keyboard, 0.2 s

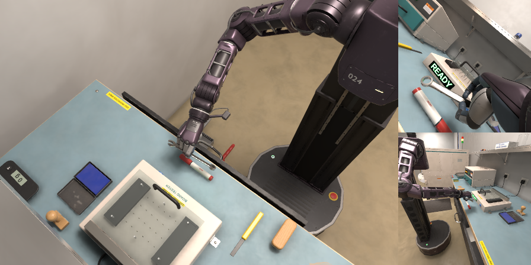R -51 889 425, -22 89 -41, -34 -46 -82, 3, tips 15 27 91, 16 48 92, 5 38 55, -8 36 49, -18 34 44. Camera 1867, -2 87 49, 100 2 0

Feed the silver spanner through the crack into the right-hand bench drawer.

> d8 r5 w9 k3 q3 j6 x3
